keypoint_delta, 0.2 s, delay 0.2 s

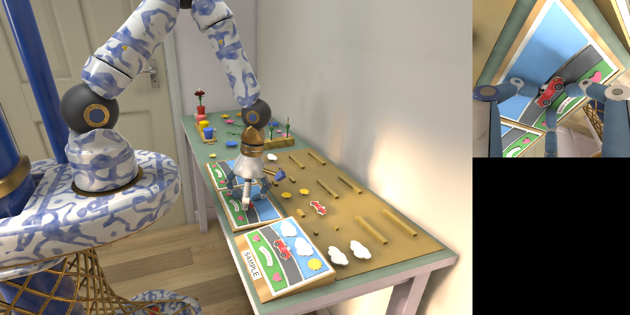R 11 463 659, -12 99 -5, -90 -13 -42, 43, tips 0 -30 132, 26 15 133, -26 14 133. Base. Camera 470, -1 44 90, 100 3 0

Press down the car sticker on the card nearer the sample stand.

R482491489504501502496500498t500500500i500500500m500500500 B500500500
